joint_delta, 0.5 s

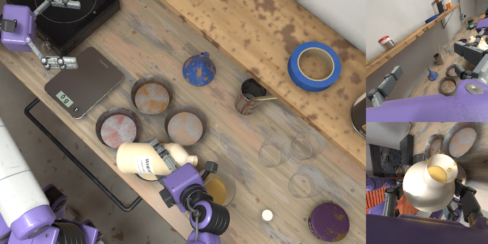R joints 136 126 -100 130 -34 54 30, 438 -207 1093, 20 78 -59, -13 -57 -81, 86. L joints 60 72 26 141 -95 63 15, 487 114 1282, 68 -72 -15, -73 -64 -23, 128. Torso joints 369. Camera 261 -382 2148, 26 18 -95, 68 -73 4

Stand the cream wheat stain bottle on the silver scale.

R491369569560376400520490 L472592600413583638566500
